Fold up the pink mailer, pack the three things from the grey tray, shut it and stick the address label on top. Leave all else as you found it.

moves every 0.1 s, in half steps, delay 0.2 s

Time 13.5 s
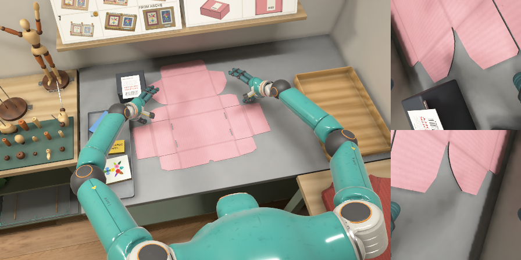C559 R550772468450565557457424548124t500433648i512574647m488574647e615721369 L455772445532569565468572438126t500570648i512426647m488426647e427710336

R509510443t500486494 L509506447t500510496
R509510445t500484494 L509506445t500511496
R509510443t500484493 L509506445t500511496
R512512441t500484493 L509508443t500510496
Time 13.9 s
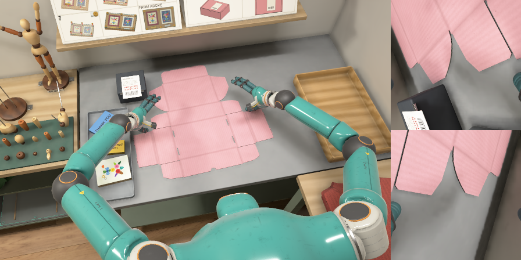C559 R552772456449564558457423548124t500432648i512574647m488574647e627721364 L458772435532569565468572438126t500570647i512426647m488426647e418705330

R512512441t500484493 L509508445t500510496
R511514443498502500500t500483492 L507510444t500510496
R511514443 L507510444t500510495
R512516441t500484492 L507510444t500510495
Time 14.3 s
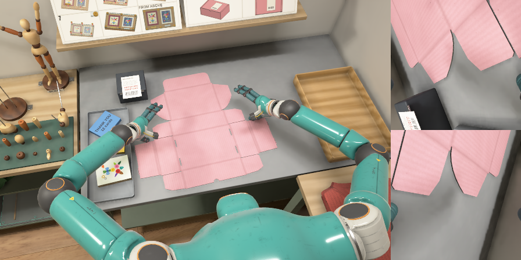C559 R554771445449564558457423547126t500428647i512574647m488574647e636723358 L460771424532569565468572438126t500573646i512426647m488426647e412702324

R511514445t500484492 L508508449
R510508465t500483492 L503500468t500511495
R506498489498500502500 L498492486500502498500
R498490500498494502500 L496482489501508496500e491470494
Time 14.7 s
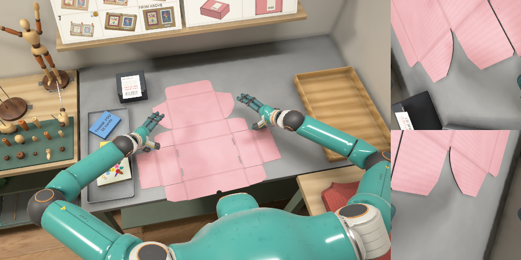C559 R557771435450564558457423547126t500427646i512574647m488574647e642725352 L462771413532569564468572438126t500574646i512426647m488426647e407703316

R486482500498486500500 L501472480503514496500t500504498e487456490
R468482495500478498500t500496497 L511468459503524496500t500495502
R455486489500470498500t500508504 L518476438503532494500t500492504
R452496486498468500500t500512506 L519484434505534495500e480482462
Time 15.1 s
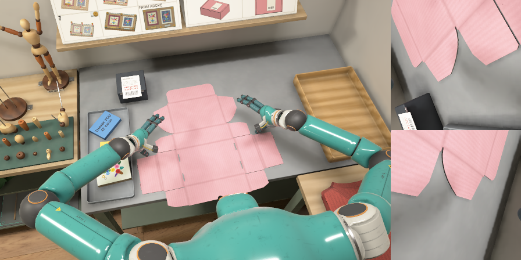C559 R556769433447565555455424547126t500412639i512574647m488574647e644722353 L462768410536569563466573441126t500584642i512426647m488426647e405697314

R451496488498468500500t500511505 L521486435505536495500t500496502e480514452
R450498486498466498500 L526486431503536494500
R446496485500464498500 L530482426505536493500
R442500482498462498500t500501501 L536488417508532491500
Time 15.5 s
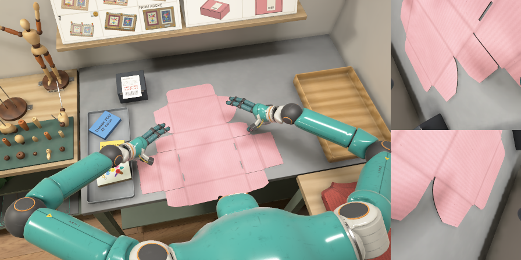C559 R545767430437566541445424535126t500422644i512574647m488574647e639717359 L467763396553565554455576453126t500576645i512426647m488426647e401693306

R440498484498462498500 L545490412508520491500
R447496487500466498500 L545494424505506493500
R467500491500476498500 L533500449503500494500
R479500494500486500500 L524502467503498496500e498484498
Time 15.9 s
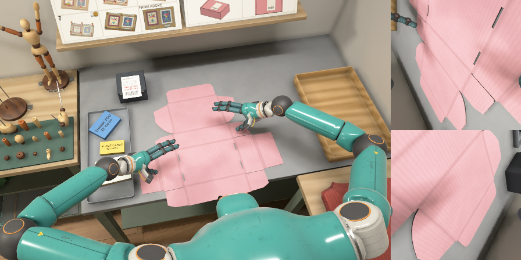C559 R533766426429567522436426519126t500424645i512574647m488574647e630717364 L475760378566560545450580467126t500575646i512426647m488426647e398695295

R483500495500490500500 L520502475503496496500e499480504
R485502495498490498500 L516502476503496496500
R485500495498490500500 L519502473501498496500
R483500495500488500500e482496509 L523500471501498496500e498510489
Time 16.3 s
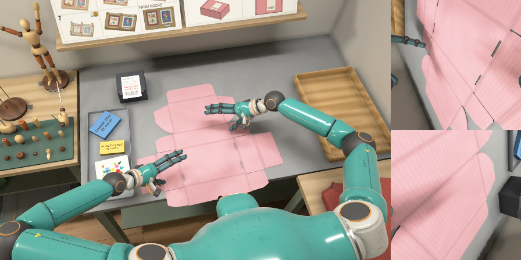C559 R527765424427567512433426510126t500425646i512574647m488574647e625719367 L481760370567556548453583469126t500575646i512426647m488426647e397691293

R483500495500488498500 L525500470501496496500e493542466
R477500494500486498500 L527502462503494496500e494568448
R471500491500482500500 L527502460505492495500e497570445
R471498493500482500500 L529500460505492495500e501562447
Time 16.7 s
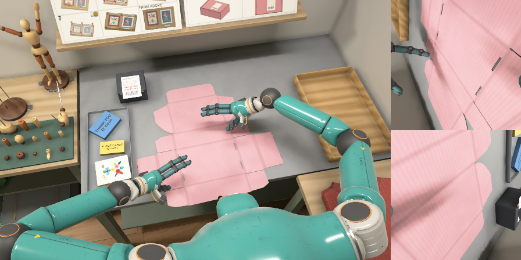C559 R523765423427568506432427504126t500425646i512574647m488574647e621718369 L486759364568554549456584469126t500575646i512426647m488426647e397694290

R469498493500480498500 L533502459505492495500e508564451
R459500491498474498500 L548518455505492493500e521594447
R452508486498470498500 L559536459506494491500e535620445
R459512489500476498500 L558552479505496493500e547618463
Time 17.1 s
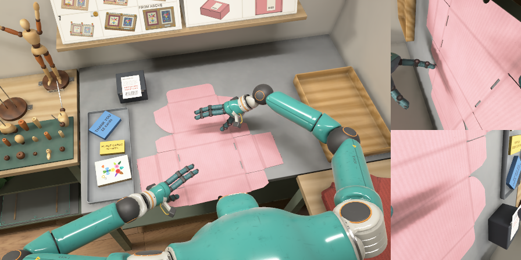C559 R517764421427568496432427494126t500425646i512574647m488574647e613718371 L493760355567550555461587469126t500575646i512426647m488426647e397708279

R475522494500484498500 L548562502505498497500e547594487
R488524498 L535554512502500498500e536562504
R496520499500498500500 L518536511e521532508
L509518506e509514506
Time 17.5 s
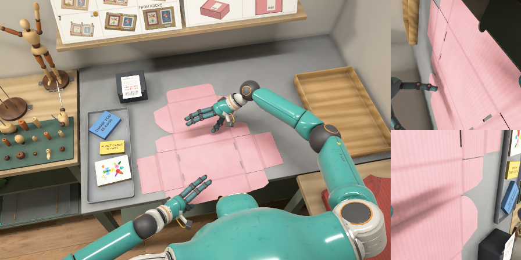C559 R508767418430570482433428483126t500425646i512574647m488574647e599718373 L505770351568544559467590471126t500575646i512426647m488426647e406732271

L502506502e504504503
hold
hold
R505508495 L503502509
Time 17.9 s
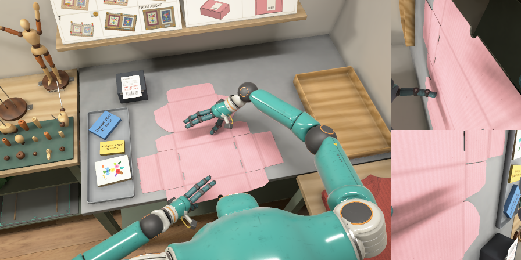C559 R508770418430569482433428482126t500425646i512574647m488574647e598719373 L507775352568544559467590471126t500575646i512426647m488426647e409736272

R508516491 L505504517
R507520493 L505504521
R503520496 L503504521
R499524496 L501502518t500498500
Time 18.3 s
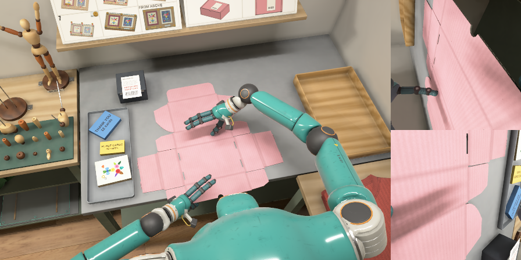C559 R509771417430570482433428482126t500425646i512574647m488574647e599720373 L508775354568544559467590471126t500576646i512426647m488426647e410737274

R497528495t500497498 L500498512
Rt500496498 L500486510t500495502
Rt500494497 L498468510
Rt500492497 L498440512t500495502
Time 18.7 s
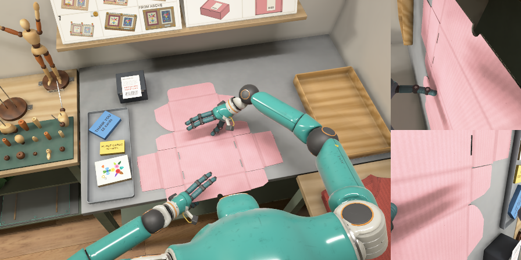C559 R510772417432571483432430481126t500429647i512574647m488574647e599720372 L508776356568545559467589470126t500578644i512426647m488426647e410737277

Rt500491497 L497418516504500499500
Rt500490497 L496410522t500495502
Rt500490496 L495410528t500495502
Rt500489496 L494410536t500496502
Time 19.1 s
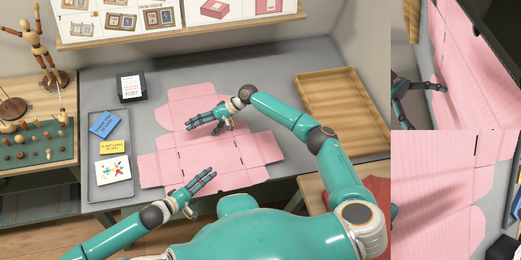C559 R509772417433572483431431481126t500429647i512574647m488574647e599720373 L508765357567544559467590470126t500576645i512426647m488426647e408733279

Rt500489495 L493412541t500496502e480434560
Rt500488495 L492416549t500497502e484430558
Rt500488494 L489422555e489434553
L488428561e494436548
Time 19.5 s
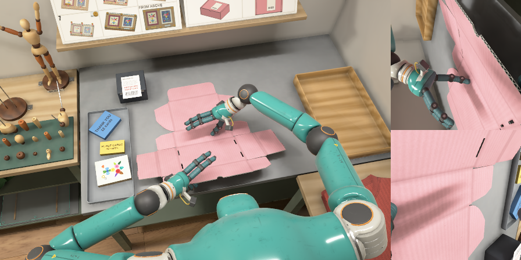C559 R509772417433572483431430481126t500428647i512574647m488574647e599720373 L506746363568544559467590471126t500574646i512426647m488426647e403722289

Rt500488494 L488438561e497442542
R501526494t500487493 L490450551t500499500e499454530
Rt500487493 L492474533e501474518
Rt500486494 L497496508500500502500t500499500e500496502
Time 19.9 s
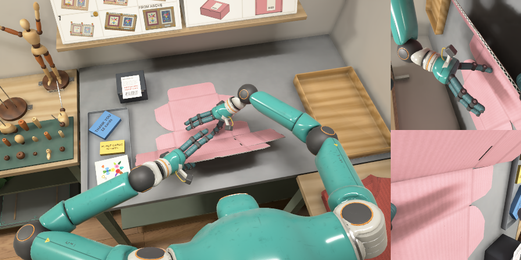C559 R509772417432572483431430481126t500427646i512574647m488574647e598720373 L504730375568543559468590471126t500573647i512426647m488426647e401708300

Rt500485494 L503518482t500501500e500516488
L509542459t500501500
R503526494 L511560445t500501500
R503514494t500486493 L511574443
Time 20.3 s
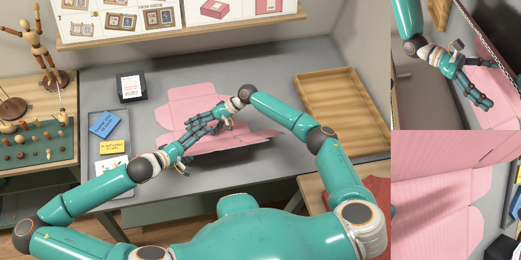C559 R509772417432571483431430481126t500427646i512574647m488574647e598720373 L503729376568544559467590471126t500573646i512426647m488426647e401707301

R505500497 L513584447
R511474498499498508500t500486493 L512590453
R520452503505500509500t500489494 L510594461
R535450510514500514500t500504502 L510598467t500500499
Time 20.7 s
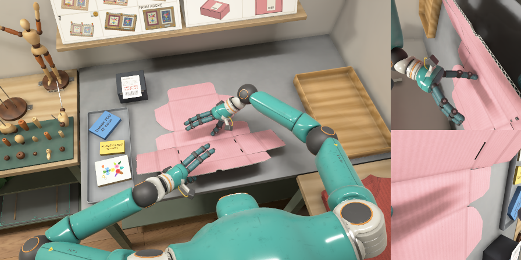C559 R508771417432571482432430481126t500423645i512574647m488574647e599720373 L506745364567544559467590471126t500575646i512426647m488426647e403721290

R554468515521500520500t500510505 L506600475500498500500
R572488520528498525500t500511505e582524467 L507592483496492499500
R579498523534498528500e580534458 L512578490492486499500t500501500
R583504524536498528500e569542451 L514558498486476498500
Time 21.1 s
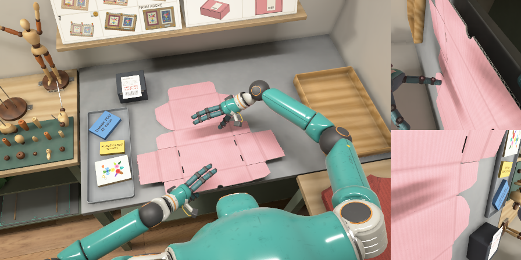C559 R516762419425566489439426474126t500418642i512574647m488574647e611720371 L508766357567544560467590471126t500574646i512426647m488426647e408734279

R583504526538500529500e553544448 L515542505482468499500
R583506526538500529500e539546448 L517534509480464499500
R583508526536498528500e524546455 L519534509480464499500
R573512524532498526500e506542466 L517534509480464499500
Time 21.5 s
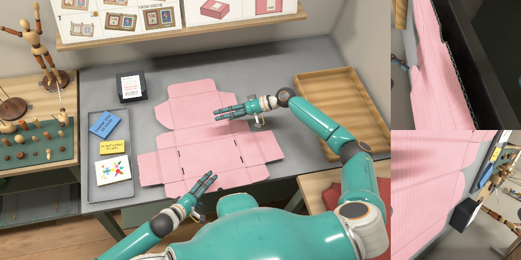C559 R533761425413549503455424453126t500425645i512574647m488574647e626727361 L511779357558548566474587458126t500575645i512426647m488426647e420749269

R557516524529500523500e489534478 L517534509482466497500
R533526524520500515500e474524496 L513540510488474498500
R509542520511500508500e462518508 L507550509492482501500
R489546516506500503500e457512515 L502554511
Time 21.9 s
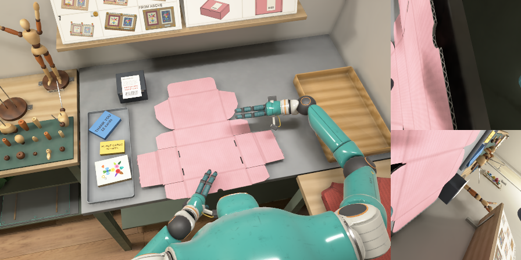C559 R549762431405529512471430435126t500425645i512574647m488574647e629736354 L514786359541557571490580442126t500575645i512426647m488426647e439762263

R484542513e459504517 L500550510498498500500
R484536510e467502515 L499544504
R489524504 L500534500
R496512501 L500524498
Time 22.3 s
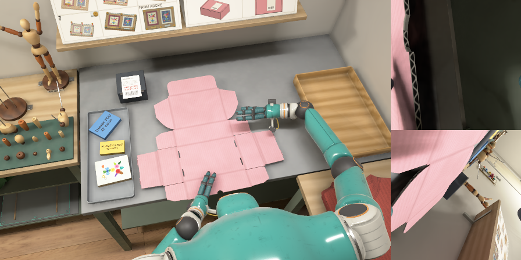C559 R549771435404524513474433431126t500425645i512574647m488574647e620738356 L515797362535560572495578438126t500575645i512426647m488426647e447765261

L498518498
L498514498m500506503
Li500504502m500509504
Li500505502m500511504
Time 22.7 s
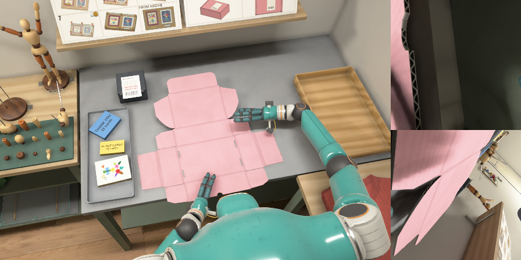C559 R547773436404524513473433431126t500425645i512574647m488574647e617739357 L515802362535559573495579439126t500575645i512423645m488420644e447765261

Li500506502m500513505
Li500507503m500514506
Li500507503m500515506
R495502503t500509500i500492500m500492500 L498514498i500508503m500516506
R485502508498502498500t500509502i500498501m500498501 L498524498i500508503m500517506
R472496508500502500500t500515504i500489503m500489503 L498528498i500509503m500519507
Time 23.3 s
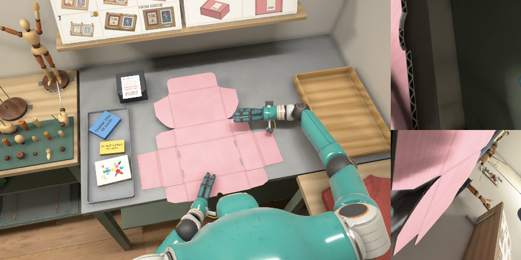C559 R547774436404524513473433431126t500425645i512574647m488574647e617739357 L515802362535558573495579439126t500575645i512423645m488420644e448765260

R465488504503500505500t500526504i500479504m500479504 Li500511504m500521508
R466478494510492512500t500499498i500495498m500495498 Li500513505m500524509
R475466482515484519500t500487497i500505497m500505497 Li500514506m500526509
R486460471521478522500t500485497i500509497m500509497 Li500515506m500528510
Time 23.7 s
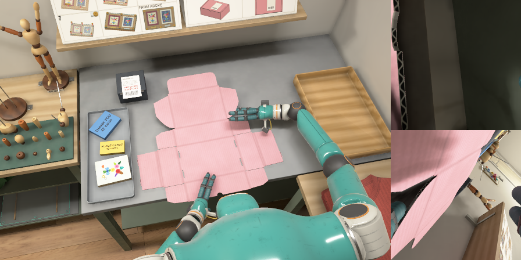C559 R542773437404524514473433431101t500443649i512561650m488561650e615739358 L515803362536557574495580441126t500575646i512420644m488417642e448765259

R492460462523474522500t500511501i500494501m500494501 Li500516506m500530510
R499460455521470518500t500532502i500480502m500480502 L497522495i500517506m500531510
R507464448522468514500t500537501i500474502m500474502 Li500517506m500533510
R514468441520466511500t500491497i500507498m500507498 Li500518506m500534510
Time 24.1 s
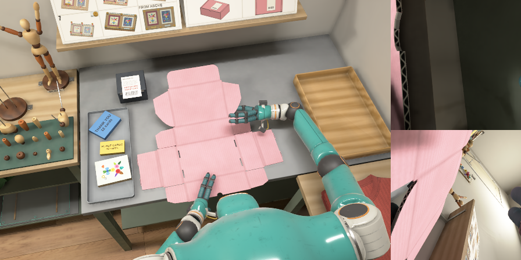C559 R539765430400508502494441420111t500434647i512562648m488562648e611740359 L515803362536556575495581441126t500575645i512422645m488418643e448765259

R517476434517464507500t500478496 Li500518506m500536510
R518482428514464502500t500475494 Li500519506m500537510
R517490424511464498500t500488496e530500491 Li500519506m500539510
R515502421508466491500e537500486 Li500520506m500540510
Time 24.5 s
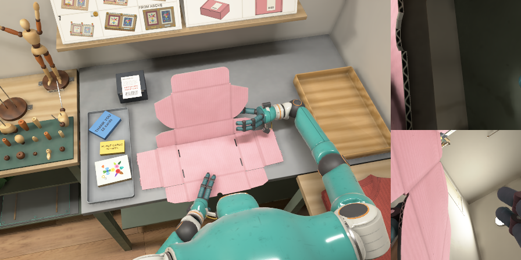C559 R542758417403501478520454413098t500440646i512555648m488555648e612739359 L515803362536556575495581442126t500575646i512423645m488419643e448765259

R515514423505470485500t500502501 Lm500541510
R512524427503476482500t500506502 Li500520506m500542510
R510532437503480480500t500509503 Li500520506m500542509
R507536448501484480500t500510503 L497528493i500520506m500543509
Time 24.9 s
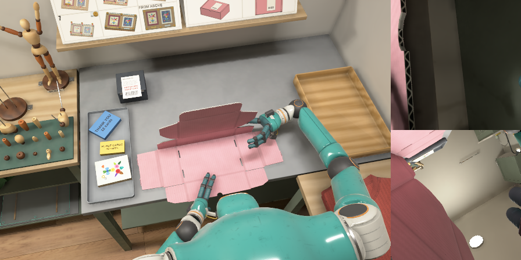C559 R546758400411509455537458417119t500425641i512562647m488562647e620739356 L515802362536555575496581442126t500575646i512424646m488421644e448765259

R506532464501488482500t500510503
R504526474500492488500t500510504i500497501m500497501 Lm500543509
R501522480498494489500t500513504i500495501m500495501 Li500519506m500544508
R501522484t500513504 Lm500544508
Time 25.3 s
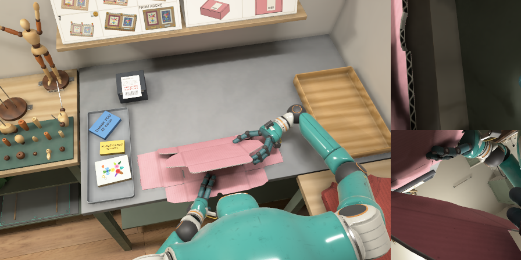C559 R548765389419522446541456420116t500429643i512562647m488562647e625741352 L515802363536555575496582442126t500575646i512426646m488423645e448765259

hold
Lm500545508
Rt500513503
Rm500498500 Lm500546508
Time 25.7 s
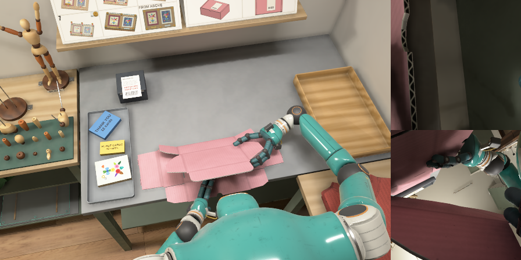C559 R549767387420526446541458419113t500428643i512557648m488559647e626741351 L515802363536555576496582443126t500575646i512426647m488423645e449765259

R498508500488500496500t500514503i500499500m500497500 L497528495t500491500i500505502m500515505
R494500511490504500500 L498524500t500488500i500501500m500506502
R487488532489514508500i500498500m500497501 L497518504t500489500i500501500m500504502
R479474555489524518500t500512503m500497501e480500509 L498508510t500492499
R473470575492534523500t500509502i500497500m500496501 L500502512t500493499i500505502m500509504
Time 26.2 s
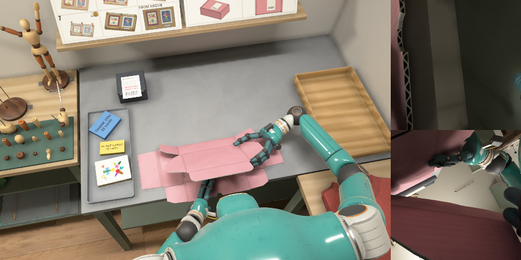C559 R548766388418524448539458418108t500432644i512557648m488558647e626742351 L515803362536556575495581441126t500567646i512422645m488419643e448766259

R473476587494540523500t500507501i500497500m500496500 L500498512t500495500
R480492594491542519500t500506500i500496500m500496500 L500496510t500496500
R493508594488540512500t500507500i500495500m500495500 L501496508t500497500
R498510561489526506500t500507500i500493500m500494500 L501498506t500497500
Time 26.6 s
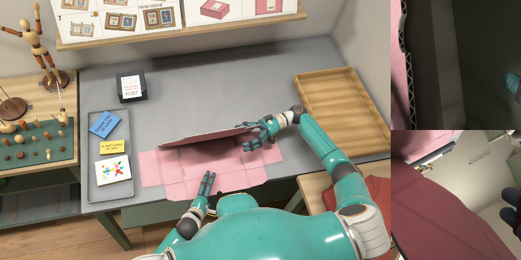C559 R543760403406508467527459413093t500444647i512554648m488554648e621743352 L515802364535558573495579439119t500558645i512423645m488419644e448766262

R500506522t500508500i500493500m500493500 Lt500497500
Rt500509499i500492499m500492499 Lm500504502
Rt500510499i500492499m500491499
R500500500t500511498i500491499m500490499 L500500500500500500500t500499500
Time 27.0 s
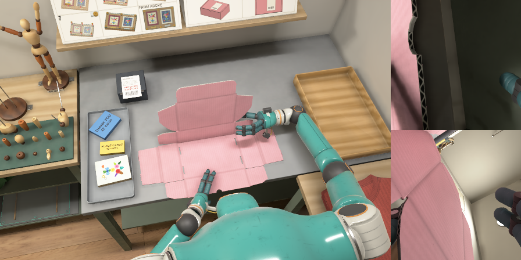C559 R541761416401501485513454412078t500452647i512547648m488547648e616743354 L515801366535559572495578438113t500554645i512425646m488422645e448766264

Rt500512498i500490499m500490499 Lt500504501i500503501m500505502
R500502502t500515497i500486498m500486498 Lt500505501i500506502m500508503
R501508508498504500500t500516497i500485498m500486498 L500504498498500500500
R507510521494508501500t500515497i500486498m500486498 L499504496
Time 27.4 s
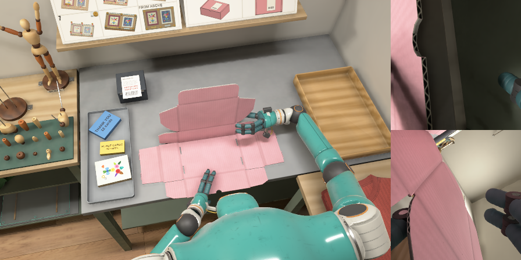C559 R541760416401501485513454412055t500464645i512536646m488536646e616743354 L515801366535559573495579439112t500554646i512426646m488424646e448766264

R528514539482510499500t500494502i500504501m500505501 L497502491496500499500i500503501
R553512545470510495500t500489503i500509502m500508502 L498494488
R577502527467506489500i500509502m500509502 L498478486
R589494499468500483500t500496501 L500466486500504500500
